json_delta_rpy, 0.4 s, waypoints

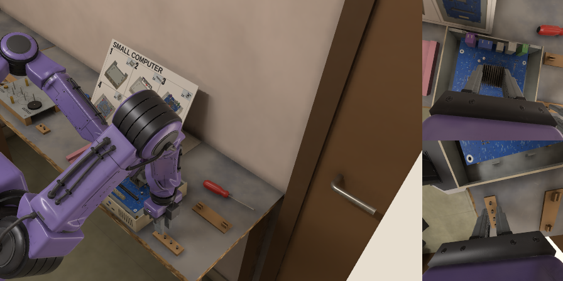R 423 -211 54, 0 0 -100, 100 -2 0, 18. L 496 -33 75, 50 0 -87, 0 -100 0, 43. Base. Camera -56 -701 974, 60 45 -66, 65 -75 8

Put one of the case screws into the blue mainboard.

{"right": {"position": {"x": -1.1, "y": -0.5, "z": -2.7}, "rotation": {"roll": 0.0, "pitch": -0.1, "yaw": 0.0}}, "left": {"position": {"x": 0.6, "y": 0.2, "z": -12.7}, "rotation": {"roll": 0.0, "pitch": -0.2, "yaw": -0.1}, "grip": 0.36}, "base": {"forward": 0.2, "left": 0.0, "turn_left": 0.0}}
